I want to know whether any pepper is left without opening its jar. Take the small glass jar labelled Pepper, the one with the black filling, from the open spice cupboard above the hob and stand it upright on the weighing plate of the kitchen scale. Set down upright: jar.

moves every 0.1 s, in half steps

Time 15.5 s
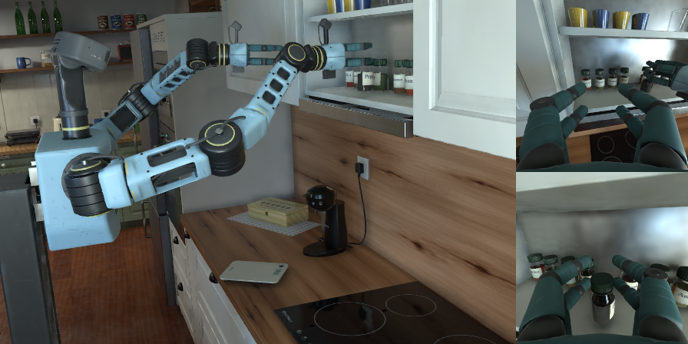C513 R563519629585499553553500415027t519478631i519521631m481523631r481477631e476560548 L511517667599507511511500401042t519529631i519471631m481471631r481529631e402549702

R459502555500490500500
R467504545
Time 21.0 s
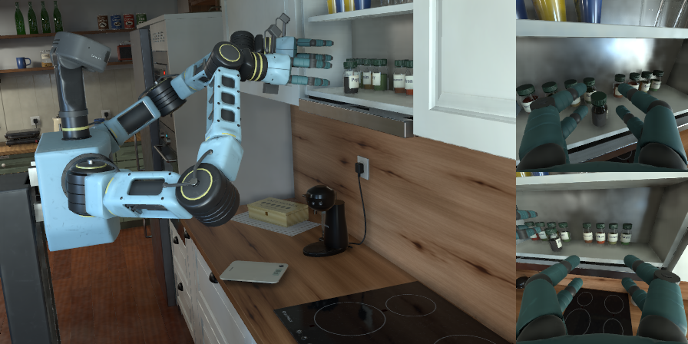C513 R530526577588517544544500410059t519462631i519538631m481537631r481463631e472572501 L543516639600509501501500400042t519529631i519471631m481471631r481529631e428543675

hold
L495498504
hold
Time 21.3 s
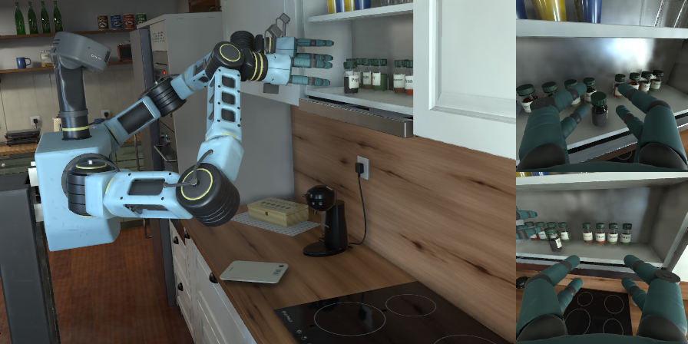C513 R530526577588517544544500410059t519462631i519538631m481537631r481463631e472572501 L543516639600509501501500400042t519529631i519471631m481471631r481529631e428543675

hold
hold
hold
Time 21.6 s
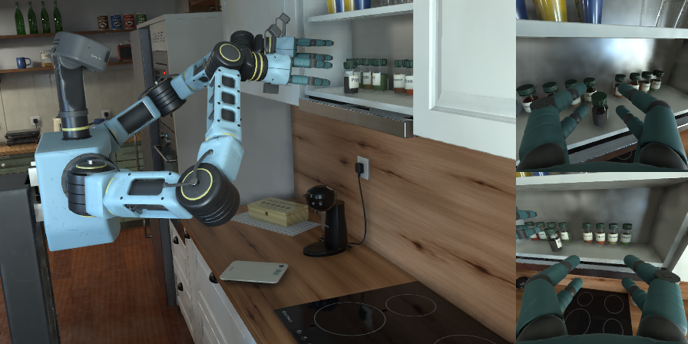C513 R530526577588517544544500410059t519462631i519538631m481537631r481463631e472572501 L543516639600509501501500400042t519529631i519471631m481471631r481529631e428543675

L501502503
L510506503500502500500
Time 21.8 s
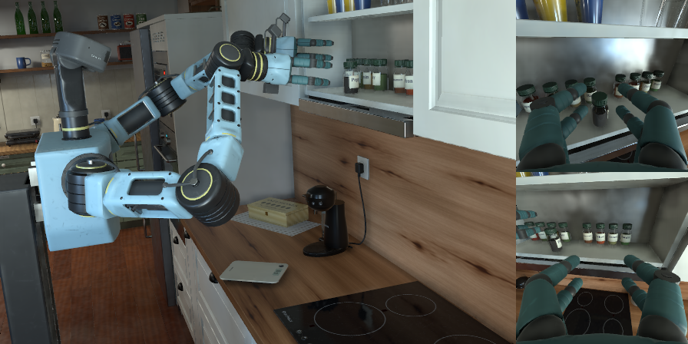C513 R530526577588517544544500410059t519462631i519538631m481537631r481463631e472572501 L543516639600509501501500400042t519529631i519471631m481471631r481529631e428543675

L525512505
L539518509
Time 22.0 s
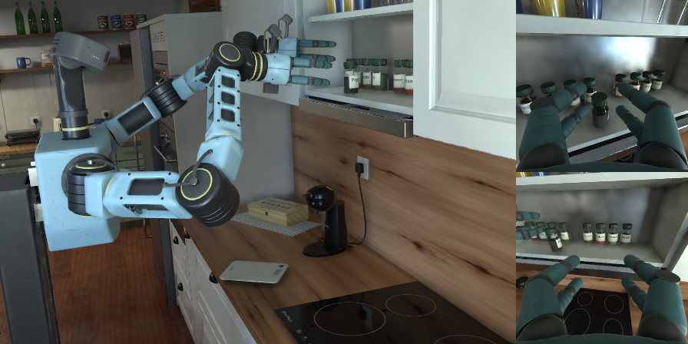C513 R530526577588517544544500410059t519462631i519538631m481537631r481463631e472572501 L545517640600509500500500400042t519529631i519471631m481471631r481529631e429544674

L548520509
L551522508
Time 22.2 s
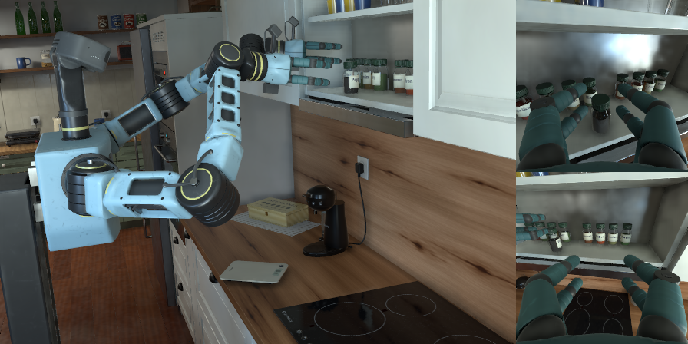C513 R530526577588517544544500410059t519462631i519538631m481537631r481463631e472572501 L550519641600509500500500400042t519529631i519471631m481471631r481529631e431545671

L544516507
L535514507
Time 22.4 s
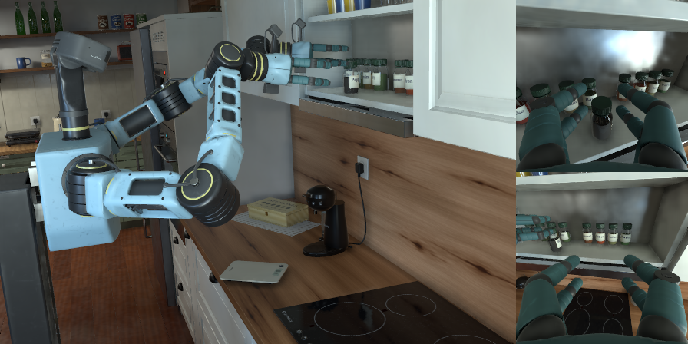C513 R530526577588517544544500410059t519462631i519538631m481537631r481463631e472572501 L554520641600509500500500400042t519529631i519471631m481471631r481529631e433545668

L523508504
L514506504
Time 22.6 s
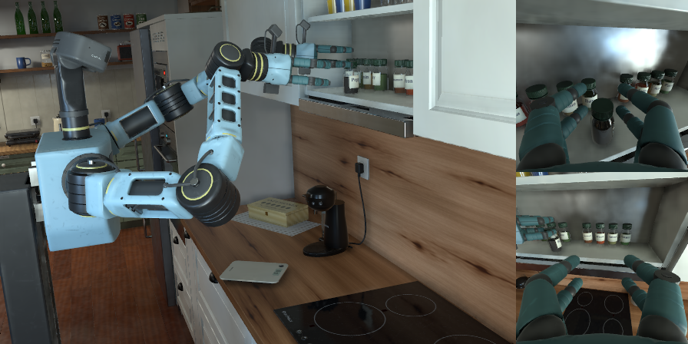C513 R530526577588517544544500410059t519462631i519538631m481537631r481463631e472572501 L556521641600509500500500400042t519529631i519471631m481471631r481529631e434546665

hold
hold
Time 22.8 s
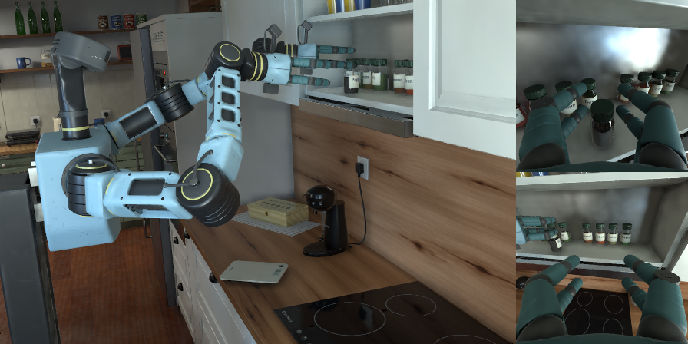C513 R530526577588517544544500410059t519462631i519538631m481537631r481463631e472572501 L557521641600509500500500400042t519529631i519471631m481471631r481529631e435546664

hold
Lt500495500i500505500m500505500r500494500
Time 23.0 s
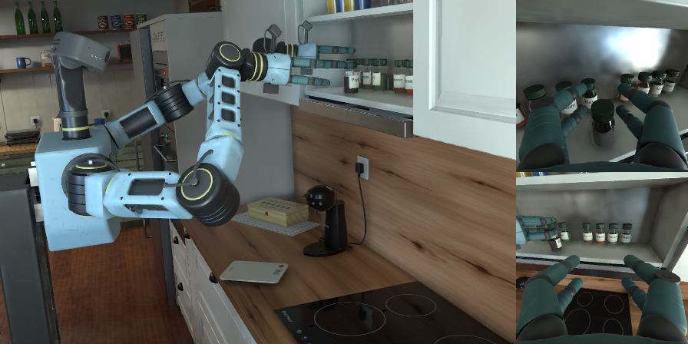C513 R530526577588517544544500410059t519462631i519538631m481537631r481463631e472572501 L557521641600509500500500400042t519529631i519471631m481471631r481529631e435546663

hold
Lt500495500i500505500r500494500
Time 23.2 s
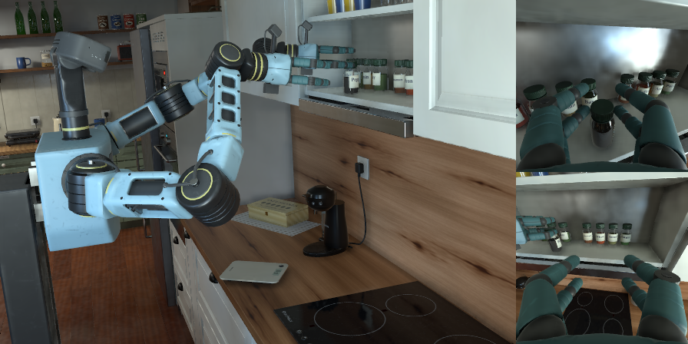C513 R530526577588517544544500410059t519462631i519538631m481537631r481463631e472572501 L557521641600509500500500400034t519525631i519475631m481475631r481525631e435546663

Lt500495500i500505500m500505500r500495500
Lt500493498i500510497m500511497r500488496
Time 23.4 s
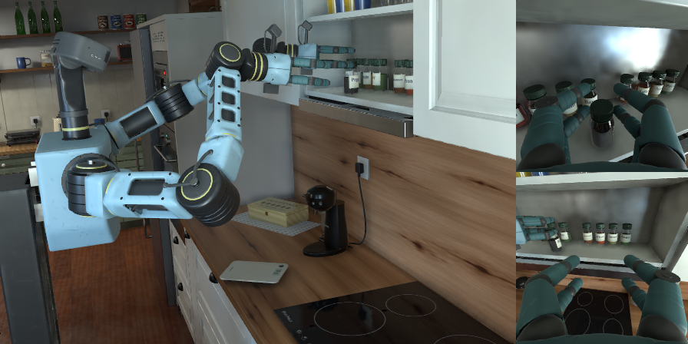C513 R530526577588517544544500410059t519462631i519538631m481537631r481463631e472572501 L557521641600509500500500400028t519522631i519478631m481476631r481524632e435546663

Lt500484494i500525490m500527490r500473489
L495498501t500478489i500534481m500537480r500462479
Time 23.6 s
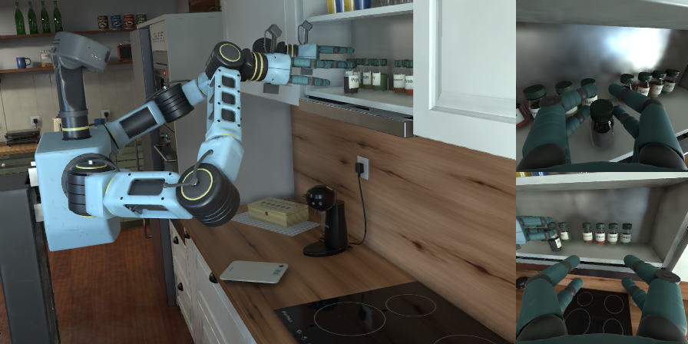C513 R530526577588517544544500410059t519462631i519538631m481537631r481463631e472572501 L557521641600509500500500400005t519512627i519491626m481477631r481522631e435546663

L495492501t500486494i500522489m500532485r500468484
L495486501t500512505i500482507m500502500r500499500
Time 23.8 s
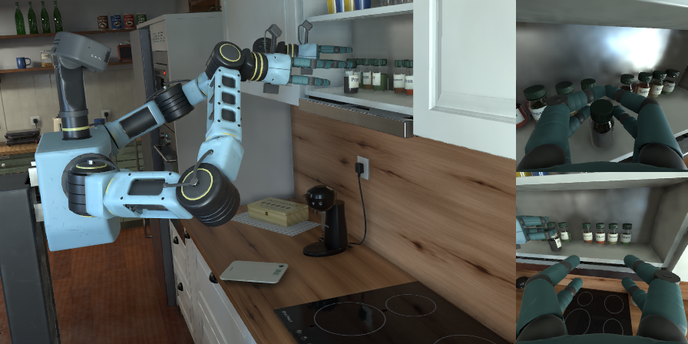C513 R530526577588517544544500410059t519462631i519538631m481537631r481463631e472572501 L557521641600509500500500400000t519509626i519497623m481477631r481522631e435546663

L493486500t500513506m500502501
Li500483507r500498500
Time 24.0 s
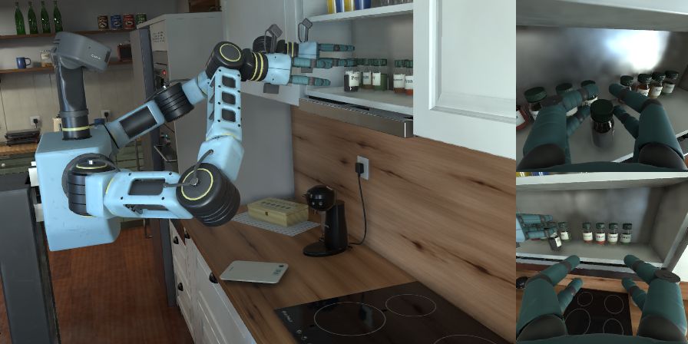C513 R530526577588517544544500410059t519462631i519538631m481537631r481463631e472572501 L557520641600509500500500400018t519519630i519484629m481476632r481524631e435546662

Lm500504500r500496500
Lm500505499
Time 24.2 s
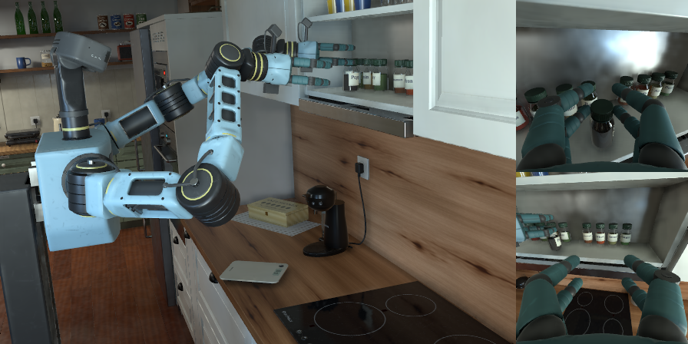C513 R530526577588517544544500410059t519462631i519538631m481537631r481463631e472572501 L557519641600509500500500400025t519521631i519480631m481476632r481524632e435546662

Lm500506499r500495500
Lr500494499
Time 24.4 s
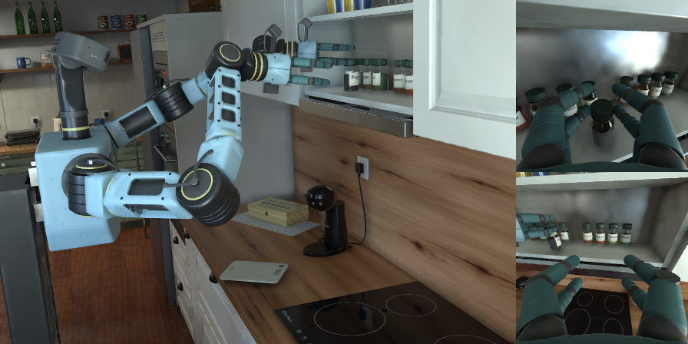C513 R530526577588517544544500410059t519462631i519538631m481537631r481463631e472572501 L557519641600509500500500400025t519521631i519479631m481477632r481524632e435546662

Lm500506499
Lm500507498r500493498
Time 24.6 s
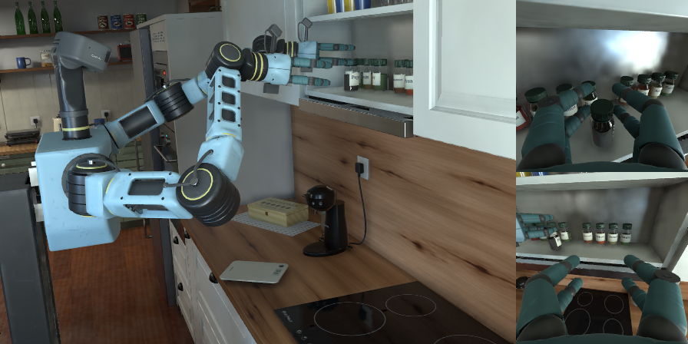C513 R530526577588517544544500410059t519462631i519538631m481537631r481463631e472572501 L557520641600509500500500400026t519521631i519479631m481477632r481524632e435546662

hold
L492498502r500492498
Lm500508498
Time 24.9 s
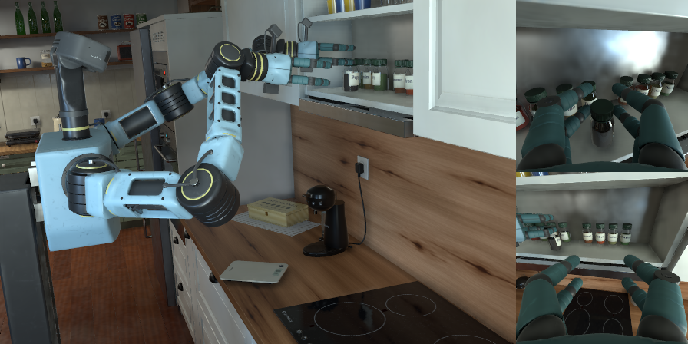C513 R530526577588517544544500410059t519462631i519538631m481537631r481463631e472572501 L557519641600509500500500400026t519521631i519479631m481477632r481524632e435546662

Lr500491498
Lm500508497r500491497
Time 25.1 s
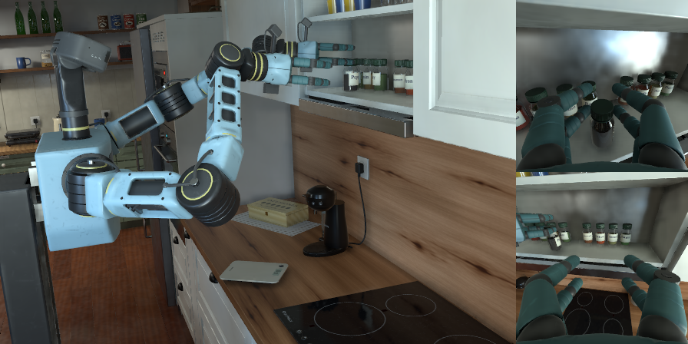C513 R530526577588517544544500410059t519462631i519538631m481537631r481463631e472572501 L557519641600509500500500400026t519521631i519479631m481477632r481524632e435546662

Lm500509497r500490497
hold
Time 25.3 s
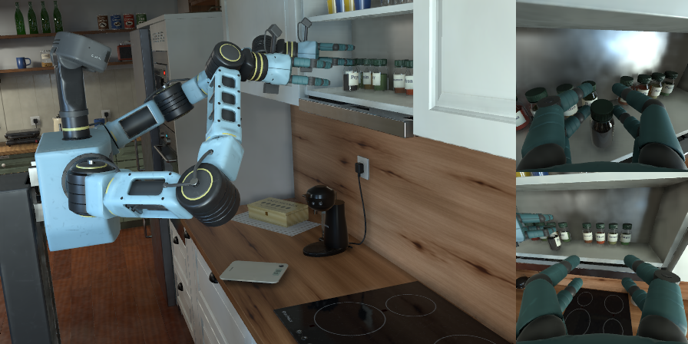C513 R530526577588517544544500410059t519462631i519538631m481537631r481463631e472572501 L557519641600509500500500400026t519521631i519479631m481477631r481523632e435546662

Lm500510497r500490497
L490498501r500489497
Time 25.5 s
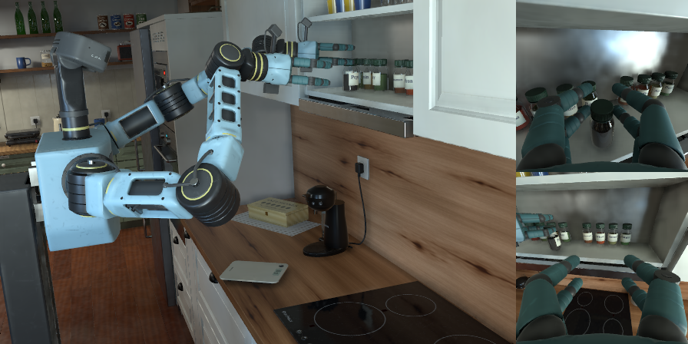C513 R530526577588517544544500410059t519462631i519538631m481537631r481463631e472572501 L557519641600509500500500400026t519521631i519479631m481477631r481523632e435546662

L485498498499500497500
L471498495m500511497
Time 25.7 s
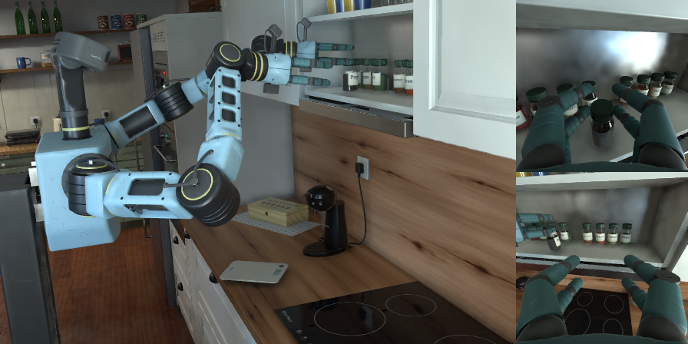C513 R530526577588517544544500410059t519462631i519538631m481537631r481463631e472572501 L556519641600509500500500400026t519521631i519479631m481477631r481523632e434546663

L452496486r500488496
L430496481500502500500m500512497
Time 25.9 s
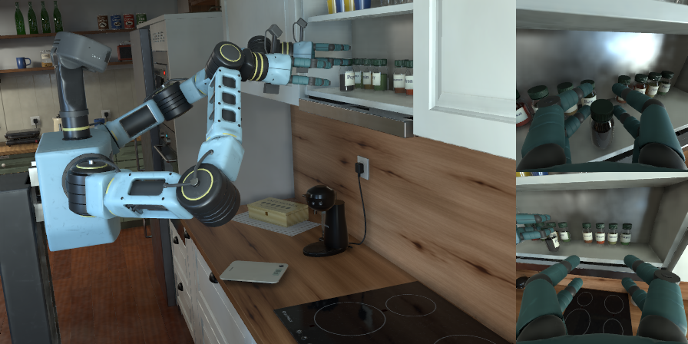C513 R530526577588517544545500410059t519462631i519538631m481537631r481463631e472572501 L553519640600508500500500400026t519521631i519479631m481477631r481523631e433545666

L413494475
L406494475498506499500r500487496
